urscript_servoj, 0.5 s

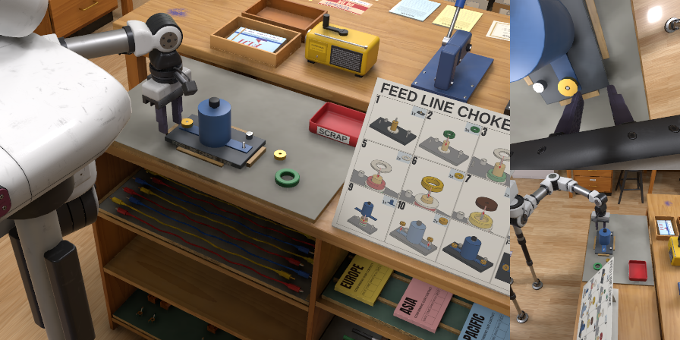R joints -75 95 89 105 85 90 60, 698 194 51, 1 1 -100, -100 -1 -1, 36. Torso joints 476. Base. Camera -224 -704 929, 64 46 -62, 59 -80 2
servoj([-1.3163, 1.6651, 1.5467, 1.8276, 1.4860, 1.5635, 1.0524])
rq_move(171)
set_torso([0.476])
set_base([0.000, 0.000, 0.0000])

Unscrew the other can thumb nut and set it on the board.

servoj([-1.2615, 1.6699, 1.5472, 1.8708, 1.4734, 1.5606, 0.9630])
set_base([0.000, 0.000, -0.0010])
